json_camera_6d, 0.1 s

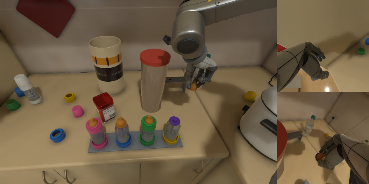R 211 -31 513, -1 73 68, 91 -28 31, 23, tips 15 30 134, 26 69 135, 7 69 136, -11 44 68. L -590 29 358, 0 74 67, 100 3 -3, 46, tips 13 -19 134, 26 -81 135, 7 -81 135, -11 -44 71. Base. Head -13 42. Camera 545, 0 -74 -67
{"right": {"position": [0.211, -0.031, 0.513], "rotation": [-0.424, -0.621, 0.660, 0.906, -0.283, 0.315], "gripper": 0.023, "thumb": [0.015, 0.030, 0.134], "index": [0.026, 0.069, 0.135], "middle": [0.007, 0.069, 0.136], "ring": [-0.011, 0.044, 0.068]}, "left": {"position": [-0.590, 0.029, 0.358], "rotation": [0.037, -0.673, 0.739, 0.999, 0.026, -0.026], "gripper": 0.046, "thumb": [0.013, -0.019, 0.134], "index": [0.026, -0.081, 0.135], "middle": [0.007, -0.081, 0.135], "ring": [-0.011, -0.044, 0.071]}, "base": [0.000, 0.000, 0.000], "head": [-0.227, 0.734]}

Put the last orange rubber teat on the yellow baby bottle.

{"right": {"position": [0.190, 0.010, 0.482], "rotation": [-0.294, -0.642, 0.708, 0.956, -0.197, 0.219], "gripper": 0.020, "thumb": [0.015, 0.033, 0.134], "index": [0.025, 0.067, 0.136], "middle": [0.007, 0.068, 0.136], "ring": [-0.011, 0.044, 0.069]}, "left": {"position": [-0.590, 0.029, 0.358], "rotation": [0.037, -0.674, 0.738, 0.999, 0.025, -0.027], "gripper": 0.046, "thumb": [0.014, -0.019, 0.134], "index": [0.026, -0.082, 0.135], "middle": [0.007, -0.081, 0.135], "ring": [-0.011, -0.044, 0.071]}, "base": [0.000, 0.000, 0.000], "head": [-0.225, 0.734]}
